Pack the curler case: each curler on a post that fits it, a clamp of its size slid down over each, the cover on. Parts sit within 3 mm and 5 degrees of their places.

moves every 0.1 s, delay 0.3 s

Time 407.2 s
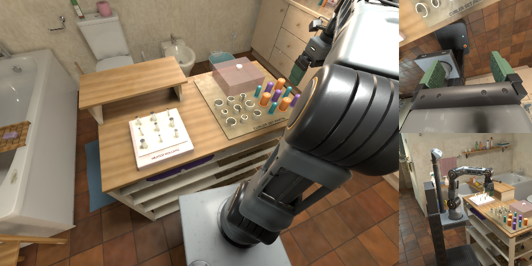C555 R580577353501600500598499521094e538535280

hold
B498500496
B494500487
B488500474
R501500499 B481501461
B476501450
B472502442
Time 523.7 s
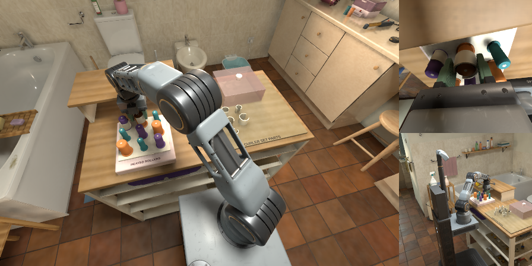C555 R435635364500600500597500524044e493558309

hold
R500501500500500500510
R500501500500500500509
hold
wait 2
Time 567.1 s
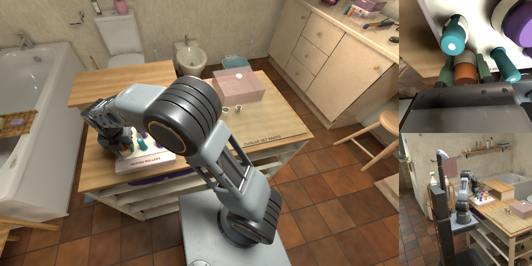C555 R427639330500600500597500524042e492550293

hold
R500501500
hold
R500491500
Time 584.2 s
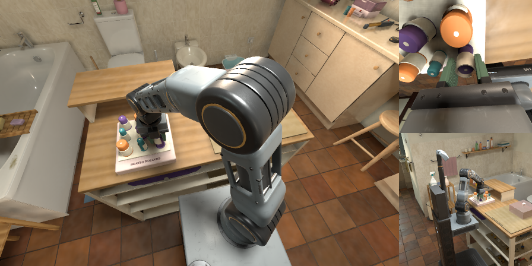C555 R459634338500600500597500524036e512540289

hold
R500501500500500500510
hold
hold
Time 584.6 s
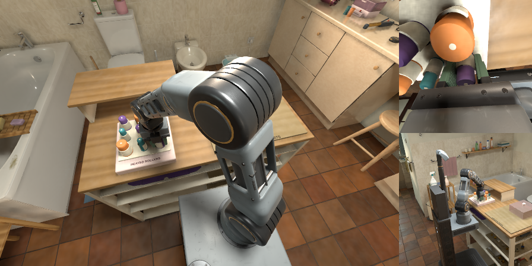C555 R459639338500600500597500524036e510541291

hold
hold
hold
R500490500
R500474500
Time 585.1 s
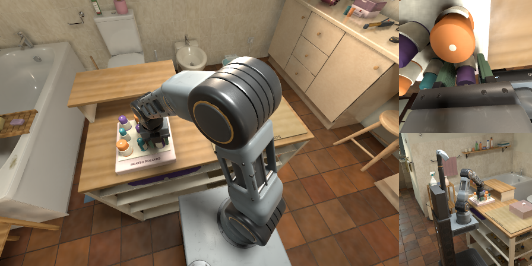C555 R459639338500600500597500524046e510541291

R500460501
R501451502
R510456511
R524471524
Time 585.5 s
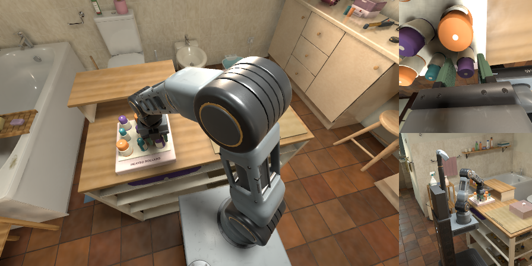C555 R459629338500600500597500524046e514539288

R534486535500500500500
R538494539501500500500
R539499539502500500500
R540502540502500500500
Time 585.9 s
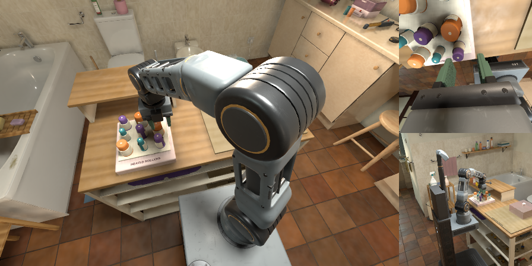C555 R466616345500600500597500524046e519537285

R540502540502500500500
R539502540502500500500
R539503540502500500500
R539503540502500500500
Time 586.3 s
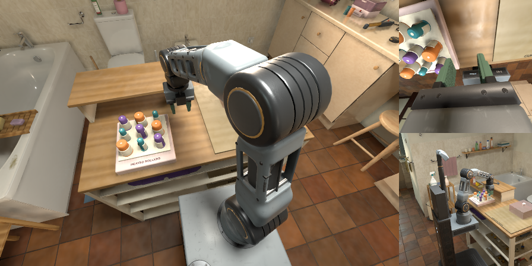C555 R485615364499600502597501524046e522538292

R539503540502500500500
R540503540502500500500
R540503540502500500500
R539503540502500500500
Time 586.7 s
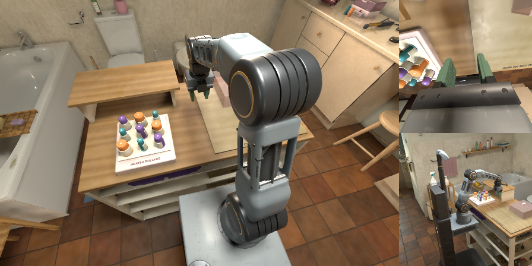C555 R502616381498600505597501524046e524541301

R539503540502500500500
R540503540502501500500
R540503540502501500500
R539504540502500500500
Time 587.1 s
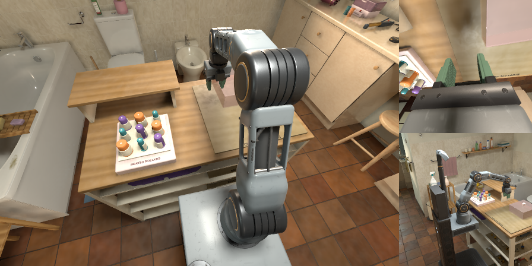C555 R519617398498600507597501524046e529547313

R539506540502500500500
R539507540502500500500
R534510535
R526514527
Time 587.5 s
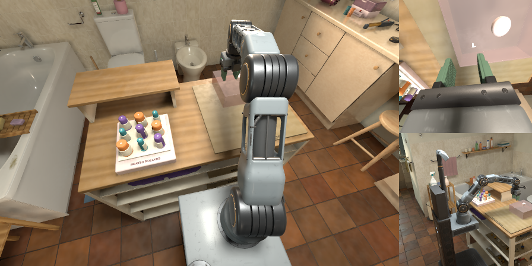C555 R537618415497600509597501524046e535559327

R515512516
R506506507
hold
hold
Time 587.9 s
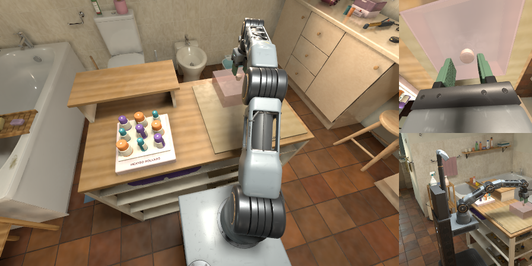C555 R548622427497600509597500524046e540574338

R498506499
R496511498501499500500
R497512498
R499512499500500500500
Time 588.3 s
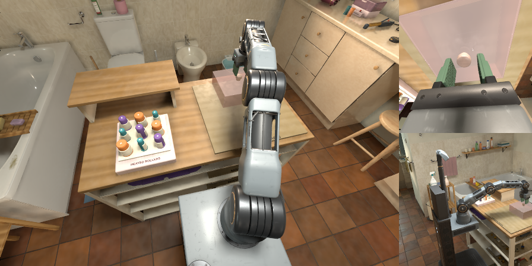C555 R548624427497599510597500524046e540574338

R500512500
R500511500
R500506500
R500502500
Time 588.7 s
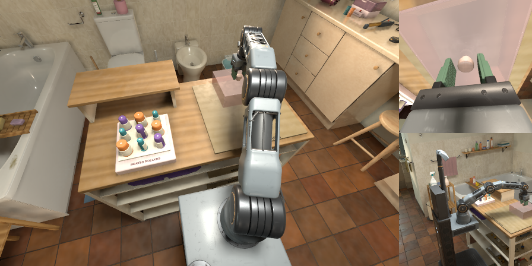C555 R548629427497599510597500524046e540573338

hold
hold
R500500500500500500460
R500500500500500500460
R500500500500500500460
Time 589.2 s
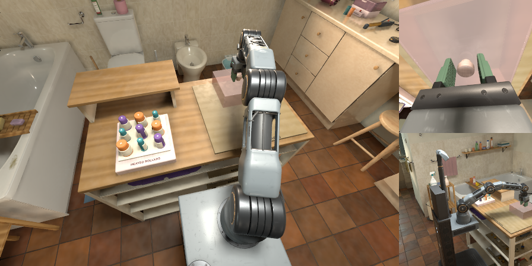C555 R548631427497599510597500524046e540574338

hold
R500500500500500500460
hold
R500498500
R500489500
R499478498
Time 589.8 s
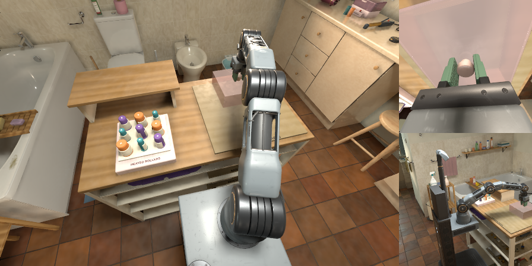C555 R548631427497599510597500524032e540574338

R495469487
R490466475
R485470464
R482479457
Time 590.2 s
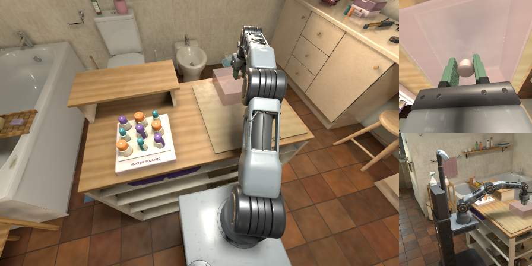C555 R547625426497599510597500524031e539569335

R480486453
R480489452
R480491453
R479491453
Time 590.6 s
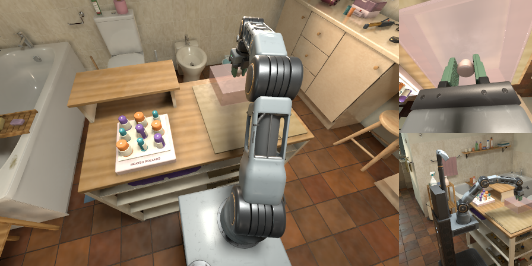C555 R541615412497599511597500524031e537555323

R477490453
R474490455
R470490459
R466490463
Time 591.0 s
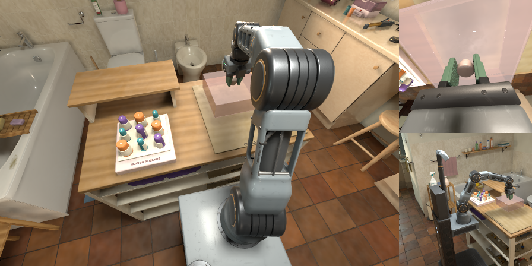C555 R532611392498599511597500524031e533542304

R460490469
R455490475
R452491481
R450492486
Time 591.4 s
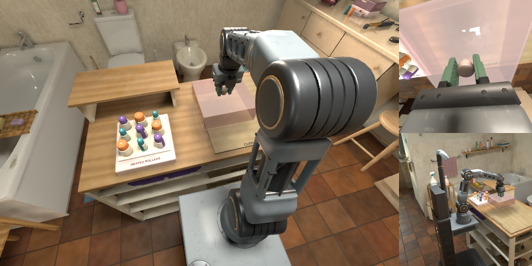C555 R517606372498599511597500524031e530536284

R449493488
R449495488
R449497487500499500500
R448498488
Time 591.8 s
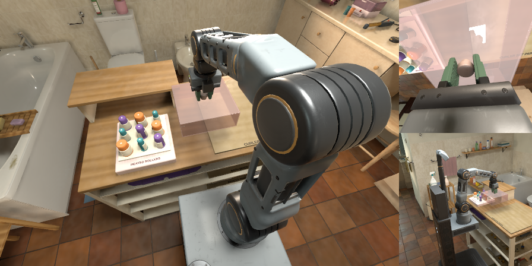C555 R497603364498599511597500524031e528536282

R448500488
R448501488
R448501487
R449501487
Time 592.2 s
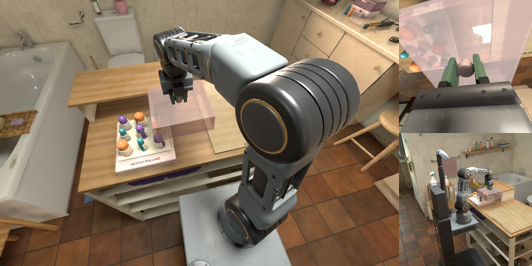C555 R474602358498599511597499525031e522537285

R452501488
R456501490
R465500492
R475500494
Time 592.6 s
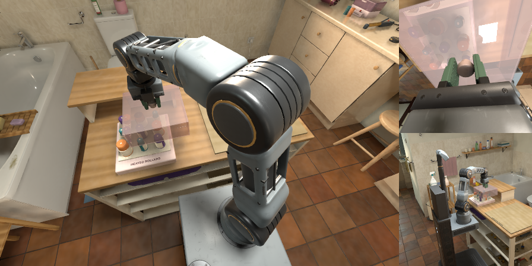C555 R455603353498599511597499525031e515539289

R487500497
hold
hold
hold
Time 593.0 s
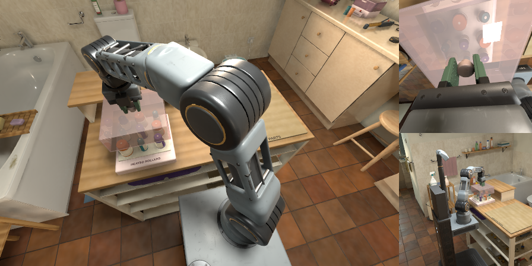C555 R439603349498599511597500525031e506543292

hold
R500506501
R500514501500501500500
R500522500
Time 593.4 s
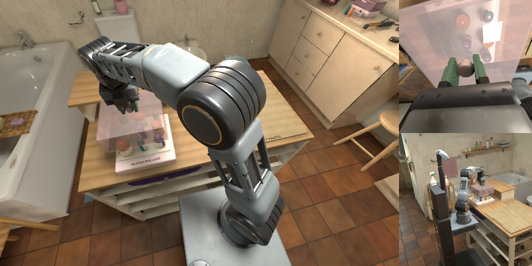C555 R439603349497599511597500525031e506543292

R500527500
R501529500
R501528500
R501521499
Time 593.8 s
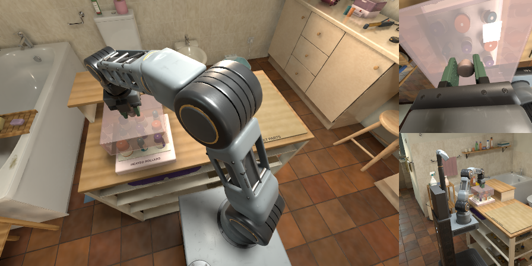C555 R439613350497599511597500524031e504544293

R500514499
R500509500
R500507500
R501504500
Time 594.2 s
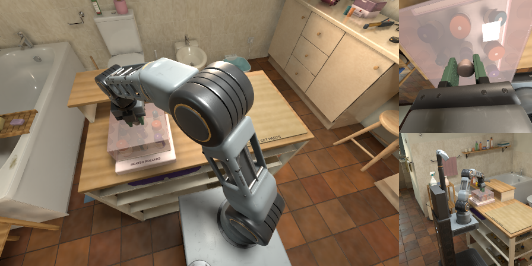C555 R439623350497599511597500524031e502545295

hold
hold
R500503500500500500531
hold
hold
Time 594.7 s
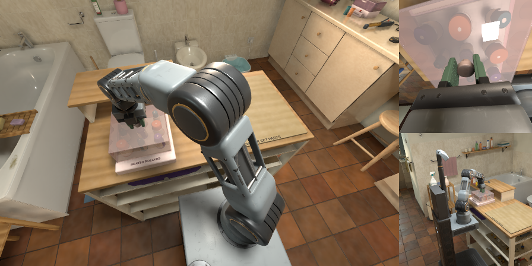C555 R439624350497599511597500524031e502545295

hold
hold
hold
hold
hold
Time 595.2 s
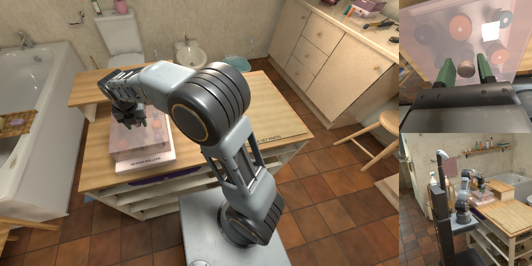C555 R438625350497599511597500524055e502545295

R501492501
R501474501
R501458496
R503451487
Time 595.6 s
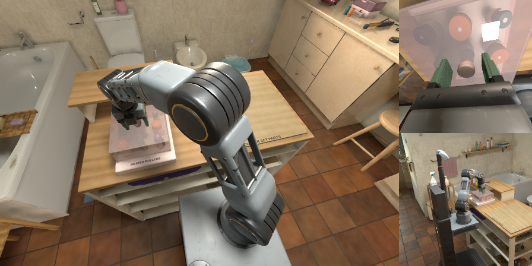C555 R439625350497599510597500524062e502545295

R504457479
R506472474
R506487478
R503496489
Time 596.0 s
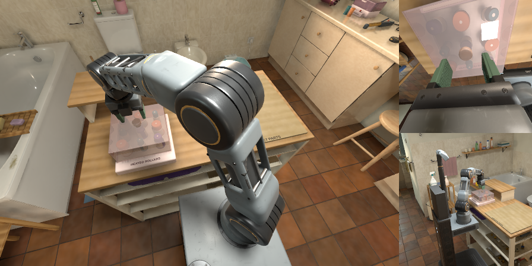C555 R440607346497599511597501524062e508541289

hold
hold
hold
hold
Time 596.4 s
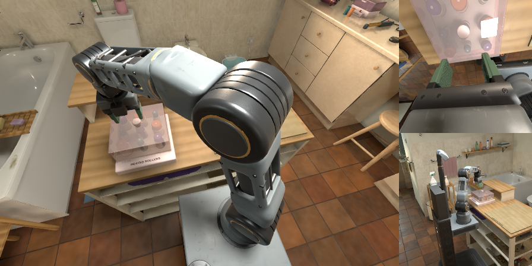C555 R442602339497599511597500524062e511539285

hold
hold
hold
hold
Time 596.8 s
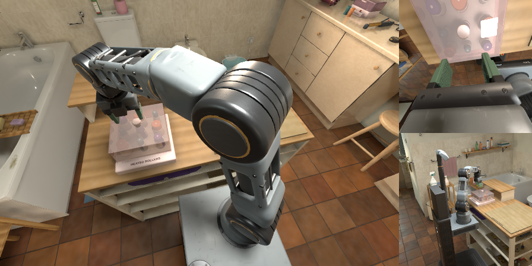C555 R442602339497599511597500524062e511539285

hold
hold
hold
hold
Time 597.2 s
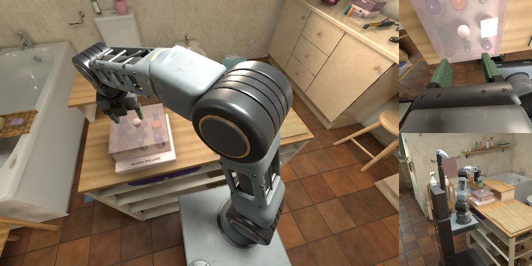C555 R442602339497599511597500524062e511539286

done
